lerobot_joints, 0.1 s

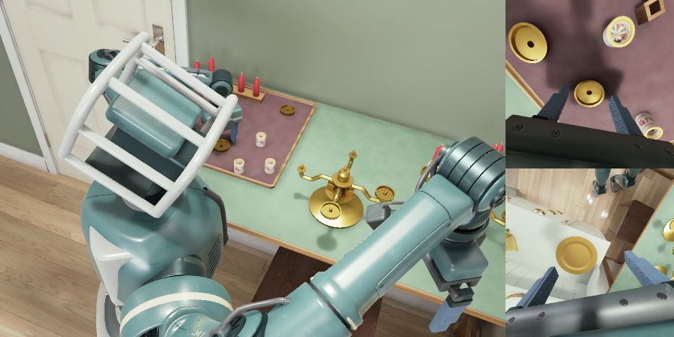R joints -13 144 42 74 -39 115 -157, 372 -305 473, 0 0 -100, 0 100 0, 110. L joints 86 115 -97 124 85 -80 -66, 233 489 32, 0 0 -100, 97 24 0, 66. Torso joints 466. Base. Camera 58 -603 1040, 17 68 -71, 98 -20 4
{"right_j1.pos": -13.2, "right_j2.pos": 144.4, "right_j3.pos": 42.3, "right_j4.pos": 73.6, "right_j5.pos": -39.3, "right_j6.pos": 115.2, "right_j7.pos": -156.5, "right_grip.pos": 100, "left_j1.pos": 85.6, "left_j2.pos": 114.6, "left_j3.pos": -97.1, "left_j4.pos": 124.0, "left_j5.pos": 85.2, "left_j6.pos": -79.7, "left_j7.pos": -66.1, "left_grip.pos": 60, "t1.pos": 466.1, "forward.pos": 0.0, "left.pos": 0.0, "turn_left.pos": 0.0}

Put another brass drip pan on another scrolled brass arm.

{"right_j1.pos": -13.2, "right_j2.pos": 144.4, "right_j3.pos": 42.2, "right_j4.pos": 73.6, "right_j5.pos": -39.3, "right_j6.pos": 115.2, "right_j7.pos": -156.5, "right_grip.pos": 100, "left_j1.pos": 84.7, "left_j2.pos": 114.2, "left_j3.pos": -98.9, "left_j4.pos": 123.7, "left_j5.pos": 84.0, "left_j6.pos": -77.2, "left_j7.pos": -65.8, "left_grip.pos": 60, "t1.pos": 466.1, "forward.pos": 0.0, "left.pos": 0.0, "turn_left.pos": 0.0}
